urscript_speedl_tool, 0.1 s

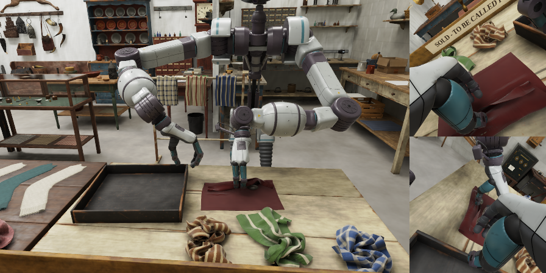R -83 477 966, 0 100 1, 100 0 -6, 40, tips 21 28 153, 30 88 154, 6 89 154. L 122 555 945, 1 100 0, 2 0 100, 32, tips 22 -32 153, 30 -84 155, 6 -84 155. Base. Camera 1402, -1 36 93, 100 2 0

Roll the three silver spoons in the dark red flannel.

speedl(in_tool([0.000, 0.000, 0.000, 0.00, 0.00, 0.00]), a=5) # right
rq_move(168) # right
set_thumb([0.000, 0.000, 0.000]) # right
set_index([0.000, 0.000, 0.000]) # right
set_middle([0.000, 0.000, 0.000]) # right
speedl(in_tool([-0.006, -0.004, 0.028, 0.00, 0.00, 0.00]), a=5) # left
rq_move(185) # left
set_thumb([0.000, 0.000, 0.000]) # left
set_index([0.000, 0.000, 0.000]) # left
set_middle([0.000, 0.000, 0.000]) # left
set_base([0.000, 0.000, 0.00])
